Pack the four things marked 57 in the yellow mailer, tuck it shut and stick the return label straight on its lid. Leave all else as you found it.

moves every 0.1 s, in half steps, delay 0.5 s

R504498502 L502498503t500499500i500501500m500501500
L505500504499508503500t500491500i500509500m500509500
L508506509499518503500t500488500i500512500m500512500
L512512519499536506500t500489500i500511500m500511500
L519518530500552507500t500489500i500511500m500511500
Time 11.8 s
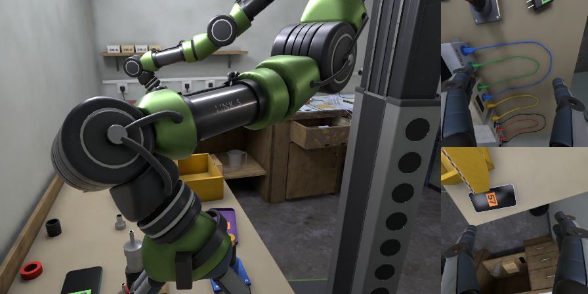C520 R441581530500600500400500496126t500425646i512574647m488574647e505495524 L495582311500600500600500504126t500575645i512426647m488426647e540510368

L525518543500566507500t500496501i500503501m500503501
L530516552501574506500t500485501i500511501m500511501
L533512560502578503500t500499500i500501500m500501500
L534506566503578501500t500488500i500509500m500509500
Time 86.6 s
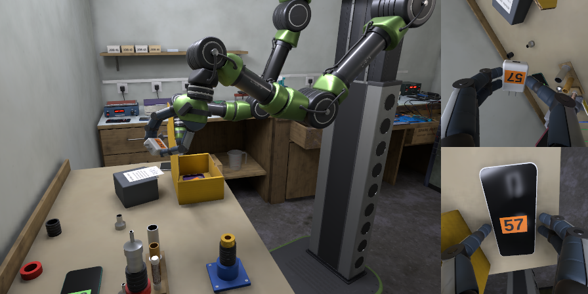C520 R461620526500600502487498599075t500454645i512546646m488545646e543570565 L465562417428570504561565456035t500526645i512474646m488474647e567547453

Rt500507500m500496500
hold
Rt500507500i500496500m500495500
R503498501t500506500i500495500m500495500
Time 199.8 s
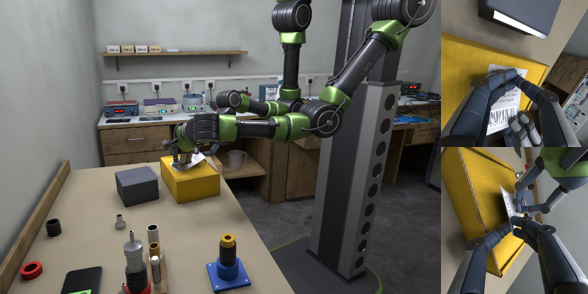C520 R480596495433544440449414494000t500489646i512501646m488503645e578575576 L465601480468586538445450567000t500505645i512497645m488497646e577558466

Rt500509497i500492496m500493497 Lt500497499
Rt500503499i500497499m500498499 Li500498501
R501500502t500499500i500501500m500501500
Rt500498500i500502500m500502500
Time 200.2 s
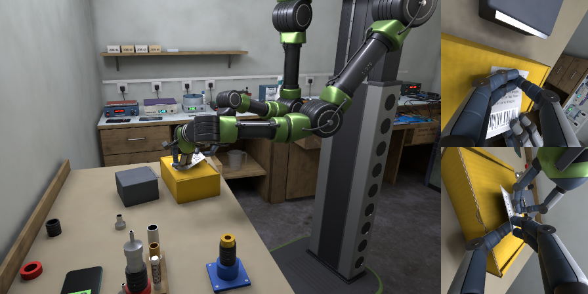C520 R481596495433544440449414494000t500489646i512501645m488503645e578575576 L465601480468586538445450567000t500505645i512499645m488498645e577558466

Rt500496500i500503500m500503500 Lt500498499
Rt500495500i500504500m500505500 Lm500499501
Rt500494500i500510501m500508501
Rt500495499i500510501m500508501 Li500497501
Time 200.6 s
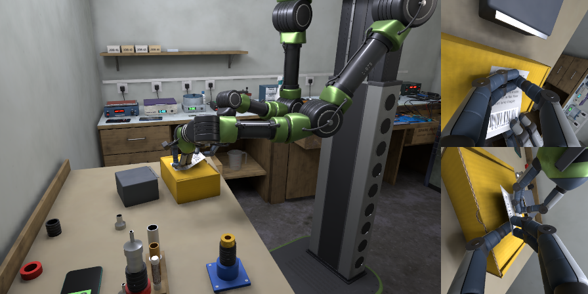C520 R481596495433544440449414494000t500488646i512502646m488504645e578575576 L465601480468586538445450567000t500506645i512499645m488498645e577558466

Rt500496499m500506501
Lm500498501
Ri500502500 L502510503
R500500500
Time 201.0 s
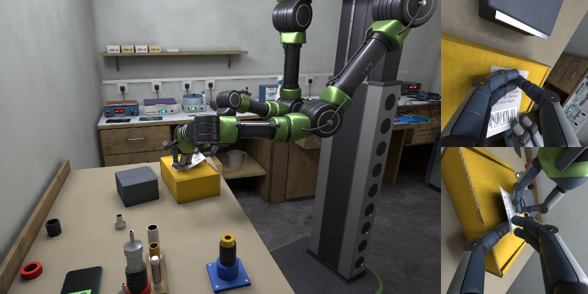C520 R481597495433544440449414494007t500483646i512507646m488508645e578575576 L465601480468586538445450567000t500506645i512499644m488498645e577558466

R497502499t500501500
Rt500502500
R496502498
hold
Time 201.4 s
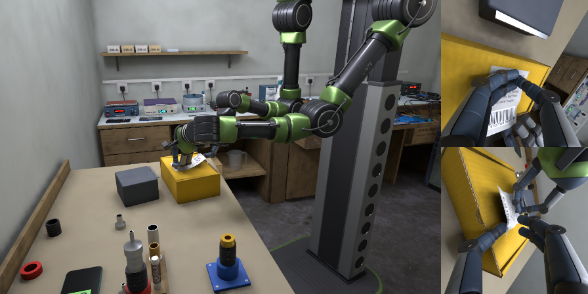C520 R480597495433544440449414494018t500479645i512514646m488514646e578575576 L465601480468586538445450567000t500506645i512499644m488498645e577558466

Rt500501500
hold
Lt500498499
hold
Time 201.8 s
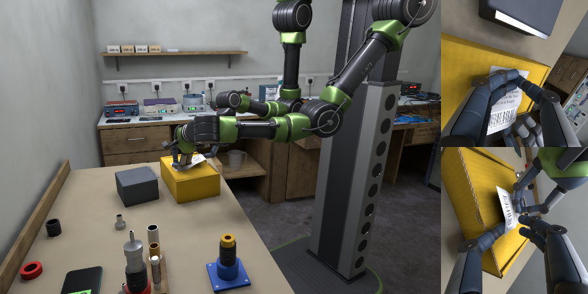C520 R480597495433544440449414494016t500481645i512515646m488514646e577575576 L465601480468586538445450567000t500506645i512499644m488498645e577558466

Rt500500501
Li500497502
R501500502
R508500505 Lt500498499
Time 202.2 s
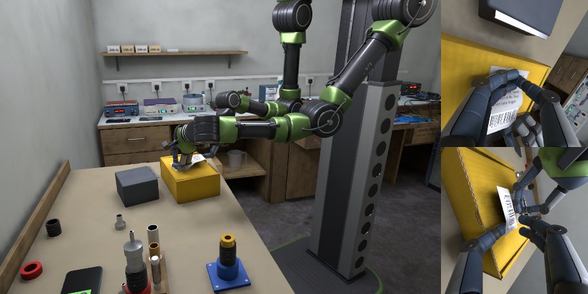C520 R480597495433544440449414494015t500482645i512515646m488514646e577575576 L465601480467586538445450567000t500506645i512499644m488498645e577558466

R513498506
R520498509
R520498509 Li500496502
R521500511 Lt500498499
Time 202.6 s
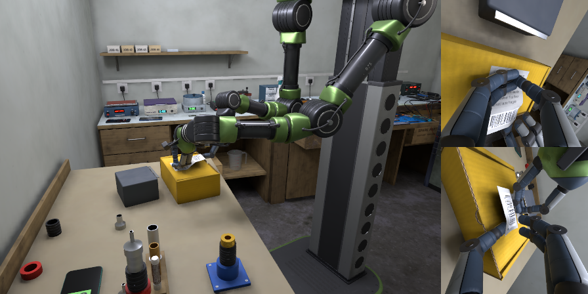C520 R480597495433544440449414494015t500482646i512515646m488514646e577575576 L465601480467586538445450567000t500506645i512499644m488498645e577558466

R525500513502500499500t500501499 Lm500497501
R526498515 Lt500498499
R525498513t500501498 Li500495502
Rt500502499
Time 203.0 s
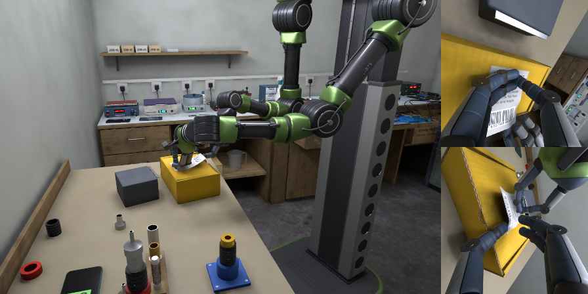C520 R482597495433544440449414494016t500481647i512515646m488514646e579575577 L465601480467586538445450567000t500506645i512499644m488499645e577558466

Rt500502500
hold
hold
Lt500499499
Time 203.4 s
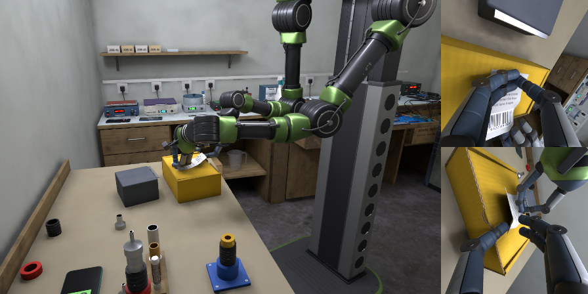C520 R485597498433544440449414493015t500482645i512515646m488514646e582575579 L465601480467586538445450567000t500507645i512499644m488499644e577558466

hold
hold
hold
R499500498
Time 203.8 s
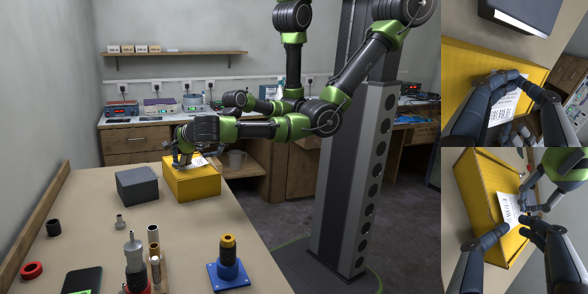C520 R486597498433544440449414493013t500484645i512515646m488514646e583575580 L465602480468586538445450567000t500507645i512499644m488499644e577558466

hold
hold
R513500506 L508498505502502499500
R526498512 L514486510
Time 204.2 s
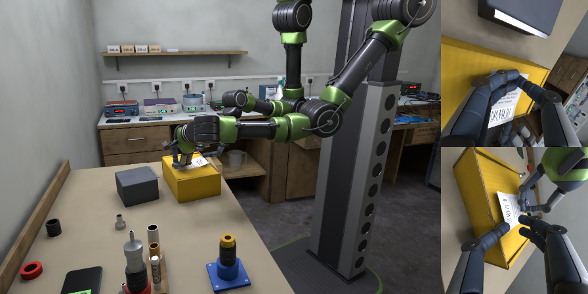C520 R486597498433544440449414493013t500484645i512515646m488514646e583575580 L465602480468586538445450567000t500507644i512499644m488499644e577558466

R543492520498502501500 L528480518i500495502
R553482524499502503500 L540480522500502500500
R559470527497502507500 L547490522t500499500
R559460527497500507500 L548504520i500500501
